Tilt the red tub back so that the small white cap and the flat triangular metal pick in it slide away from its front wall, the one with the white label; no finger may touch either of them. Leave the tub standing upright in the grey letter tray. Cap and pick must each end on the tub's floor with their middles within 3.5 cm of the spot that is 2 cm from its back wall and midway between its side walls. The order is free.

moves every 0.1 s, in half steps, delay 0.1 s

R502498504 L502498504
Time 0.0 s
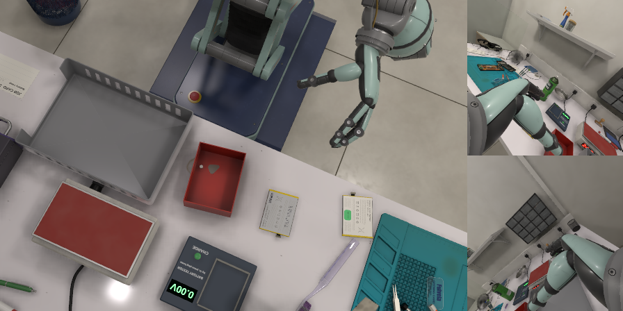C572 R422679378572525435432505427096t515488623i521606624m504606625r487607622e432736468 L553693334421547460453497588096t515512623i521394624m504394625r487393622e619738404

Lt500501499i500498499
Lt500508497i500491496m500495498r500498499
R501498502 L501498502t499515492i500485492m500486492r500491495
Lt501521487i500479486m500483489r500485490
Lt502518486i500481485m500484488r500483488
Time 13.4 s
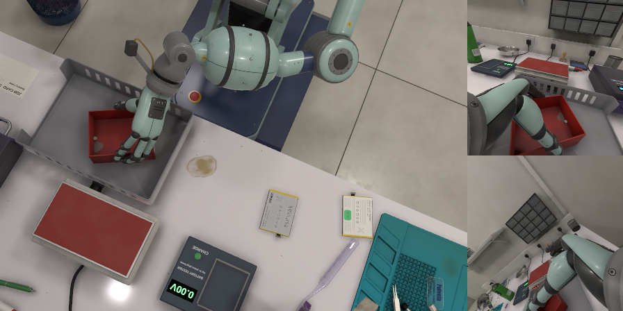C572 R422679378572525435432505427096t515488623i521606624m504606625r487607622e432736468 L460739339437578495489498599096t515511623i521398625m504400626r487399622e568720381

hold
Lt499479503i500505501m501509500r500503500
L501498502t500493502i500502501m500503501r500501500
L501496502t500501500i500499500m500499500r500499500
L501492502
L506476504i500498499m500499500r500499500
L513456505t500499500m500499500r500499500
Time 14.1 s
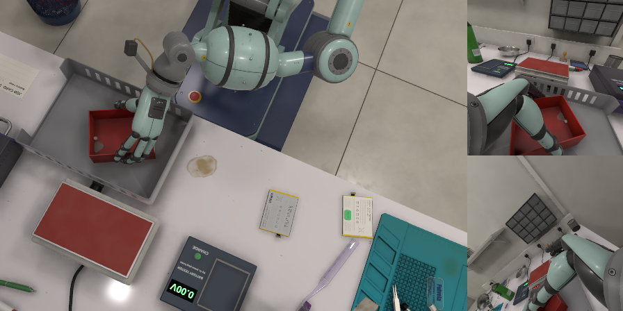C572 R422679378572525435432505427096t515488623i521606624m504606625r487607622e432736468 L460739339438578495489497599096t515513623i521397625m504399626r487398622e568720380

L524434505t500502499i500496498m500497500r500497500
L534422508t500506497i500490496m500492498r500492498e512470478
L543416515t500509495i500485493m500489495r500489496e520470476
L553422523t500509495i500484492m500488494r500489495e526476480
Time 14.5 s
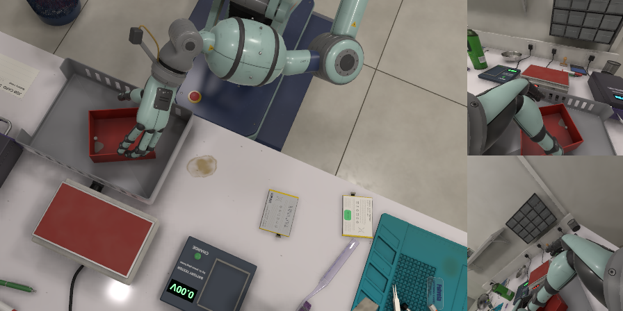C572 R422679378572525435432505427096t515488623i521606624m504606625r487607622e432736468 L465727339437578495489497599096t516514622i521398625m504395626r487395622e570717377

L562430528i500488493r500492495e532484484
L564438529t501503498i500491494e536486487
L557450528i501494496e532488489
L544462523t501500500i501495497
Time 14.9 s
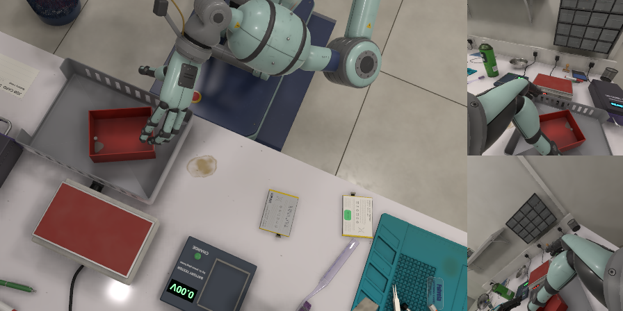C572 R422679378572525435432505427096t515488623i521606624m504606625r487607622e432736468 L477712344437578495488497599096t516523617i521386621m504384620r487384616e578713374

L525478513
Lt499500500
hold
hold
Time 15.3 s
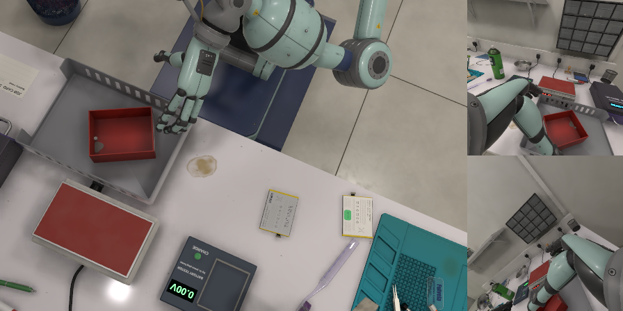C572 R422679378572525435432505427096t515488623i521606624m504606625r487607622e432736468 L483707347437578495489497599096t516523617i521385620m504384620r487383615e581711372

Lt499500500
hold
hold
L499498503
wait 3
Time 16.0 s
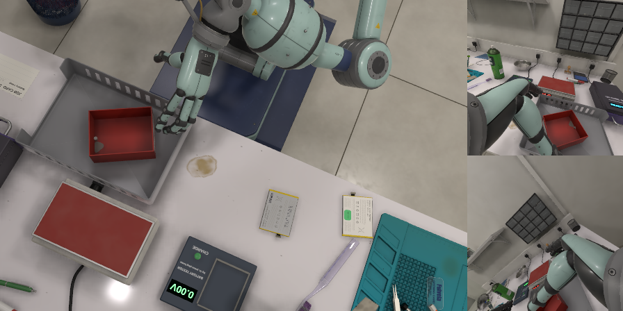C572 R422679378572525435432505427096t515488623i521606624m504606625r487607622e432736468 L482707347437578495489497599096t515523617i521385620m504384620r487383615e581711372

hold
hold
hold
hold
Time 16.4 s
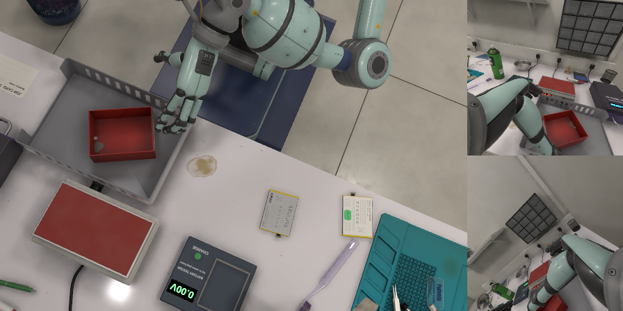C572 R422679378572525435432505427096t515488623i521606624m504606625r487607622e432736468 L482707347437578495489497599096t515523617i521385620m504384620r487383615e581711372

hold
hold
hold
hold
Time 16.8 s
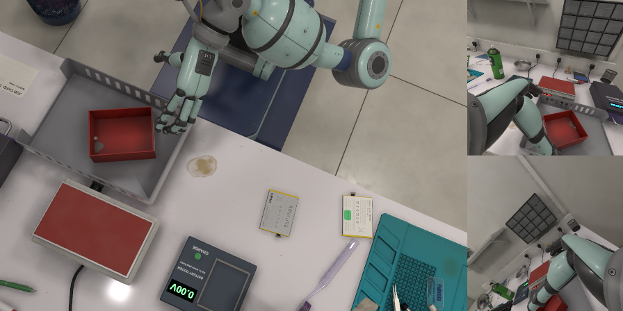C572 R422679378572525435432505427096t515488623i521606624m504606625r487607622e432736468 L482707347437578495489497599096t515523617i521385620m504384620r487383615e581711372

done
